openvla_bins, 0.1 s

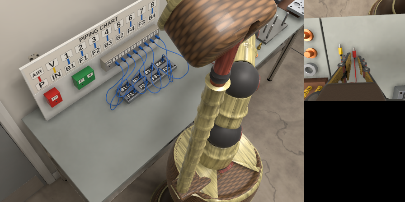R 375 -212 1670, -2 57 82, -72 56 -41, 23. Base. Camera 1287, 2 -56 -83

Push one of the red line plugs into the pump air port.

128 130 131 128 128 128 44 128 128 128
